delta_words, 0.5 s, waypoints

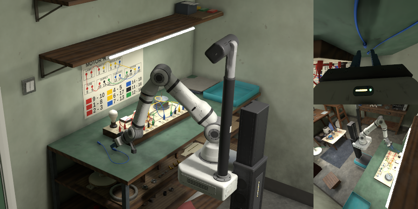R -234 1299 2372, -57 64 51, -67 0 -74, 29. Base. Camera 1337, 0 40 92, 100 -1 0

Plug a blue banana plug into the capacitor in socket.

R right 1 down 22 tipaway 0 B500500500
